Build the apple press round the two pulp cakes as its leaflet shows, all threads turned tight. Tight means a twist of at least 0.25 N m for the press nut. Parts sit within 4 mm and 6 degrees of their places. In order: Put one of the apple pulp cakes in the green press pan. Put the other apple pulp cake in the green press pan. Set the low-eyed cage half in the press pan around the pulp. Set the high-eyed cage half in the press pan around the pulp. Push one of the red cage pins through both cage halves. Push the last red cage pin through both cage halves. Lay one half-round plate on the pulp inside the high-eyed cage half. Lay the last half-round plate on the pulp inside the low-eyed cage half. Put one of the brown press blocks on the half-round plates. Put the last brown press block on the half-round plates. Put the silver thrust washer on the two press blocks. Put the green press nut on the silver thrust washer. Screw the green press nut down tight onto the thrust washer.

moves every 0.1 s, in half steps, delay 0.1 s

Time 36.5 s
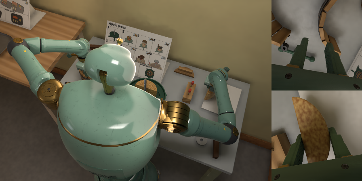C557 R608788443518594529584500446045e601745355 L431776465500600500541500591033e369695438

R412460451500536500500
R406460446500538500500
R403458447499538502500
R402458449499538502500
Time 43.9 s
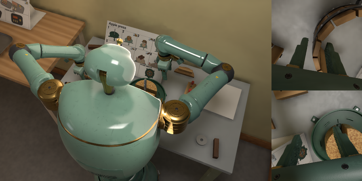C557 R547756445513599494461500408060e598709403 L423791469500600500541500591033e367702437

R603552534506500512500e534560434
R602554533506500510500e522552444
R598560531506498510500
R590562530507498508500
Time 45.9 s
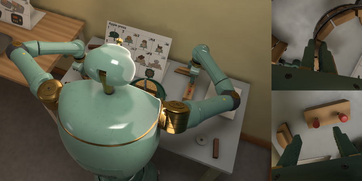C557 R582779456500600500461500408060e603725387 L427779469500600500554500584009e369696438

L584446496500572500500
L587450495501574498500
L587452495499576497500
L585452494498576499500
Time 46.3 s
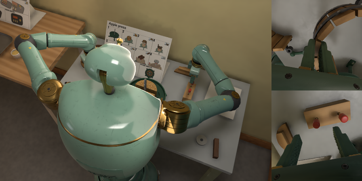C557 R582779456500600500461500408060e603725387 L445767468500600500590500543009e381692446

L585454494501576498500
L584458496501576498500
L584462496501574498500
L587466495501574498500
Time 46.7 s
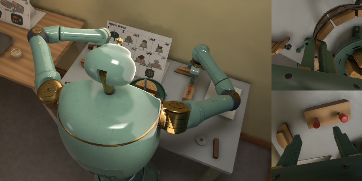C557 R582779456500600500461500408060e603725387 L463758467499600500599500486009e396689453

L585468494501576498500
L585472494500576500500
L585476494500574500500
L583482493501574498500
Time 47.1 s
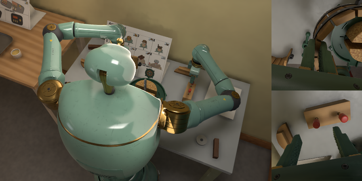C557 R582779456500600500461500408060e603725387 L482752465499600500575501434009e414690456

L583486493499576497500
L582488495499576497500
L584494496501576498500
L585504494501576498500
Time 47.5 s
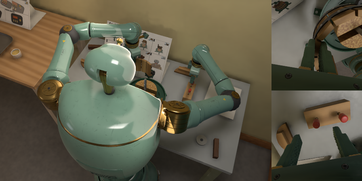C557 R582779456500600500461500408060e603725387 L501749464499600499525500403009e431694456

L581518492501574498500
L574546493501566498500
L562572496501556498500
L537572498501536498500
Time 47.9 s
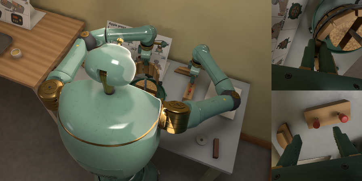C557 R582779456500600500461500408060e603725387 L518756462500600499472499404009e448705451

L514556498501516498500
L503530499
L497510501
hold
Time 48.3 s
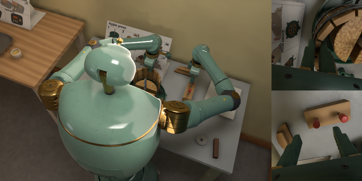C557 R582779456500600500461500408060e603725387 L522767462501600500461500408009e450711450

hold
L495500482
L493502468
L494502466
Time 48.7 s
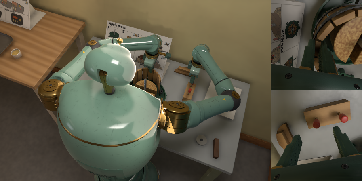C557 R582779456500600500461500408060e603725387 L522767460501600500461500408009e449711450

L495502469497500501500
L496504476
L496504485
L497506492
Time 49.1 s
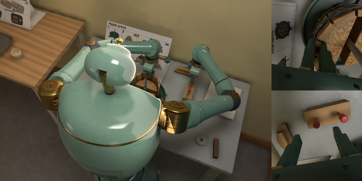C557 R582779456500600500461500408060e603725387 L521769454500600499461500408009e448712450

L500512496
L501516498
L500516500
L498512499
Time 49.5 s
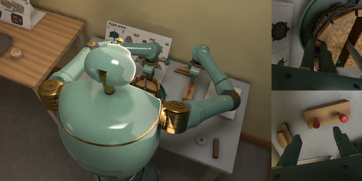C557 R582779456500600500461500408060e603725387 L521772454500600499461499408009e448714450

L498508499
L498504499
hold
hold
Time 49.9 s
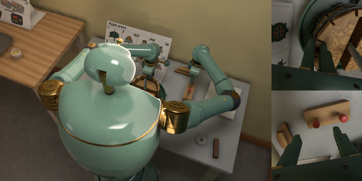C557 R582779456500600500461500408060e603725387 L520773454501600499461500408009e448715450

L500498500
L500498500500500500500
hold
hold
L498500499500500500511
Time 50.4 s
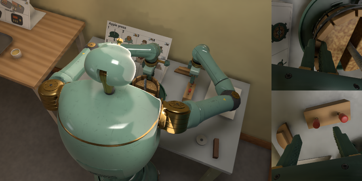C557 R582779456500600500461500408060e603725387 L520773454501600499461500408009e448715450

hold
hold
hold
L501498498
L501478498
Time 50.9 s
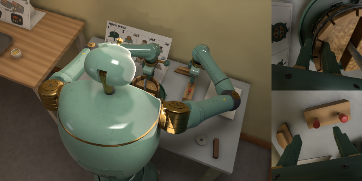C557 R582779456500600500461500408060e603725387 L520773454501600499461499408020e448715450

L500450500
L492420498
L481400498500502500500
L449414500500510500500
